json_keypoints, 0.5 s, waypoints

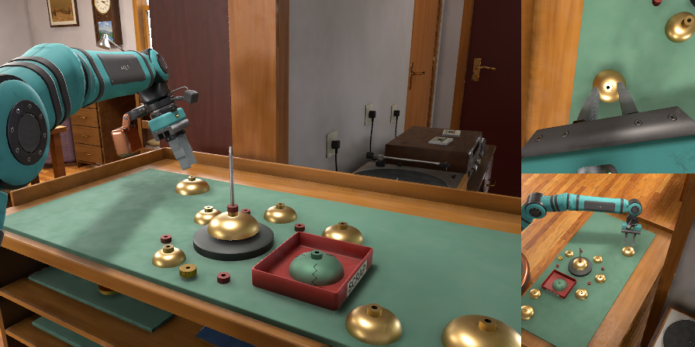R 935 278 79, 12 -37 -92, -95 -31 0, 32. Camera 137 -337 341, 85 45 -28, 47 -89 -1
{"arm": {"points": [921.0, 322.1, 189.7, 960.1, 285.6, 79.2, 910.4, 269.5, 79.3]}}

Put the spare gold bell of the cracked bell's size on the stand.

{"arm": {"points": [924.6, 316.3, 162.2, 963.7, 279.8, 51.7, 914.0, 263.7, 51.7]}}
